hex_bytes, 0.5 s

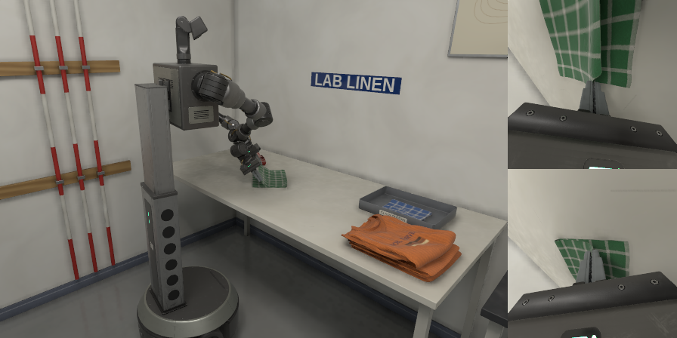R 39 687 1844, 56 83 5, -83 56 0, 2. L 42 684 2115, 57 82 -6, -78 56 29, 2. Base. Camera 736, 0 32 95, 100 -1 0

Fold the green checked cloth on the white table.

7F882A7FA82880A7F9FFF80E82580A8137F17FCFFF800800800
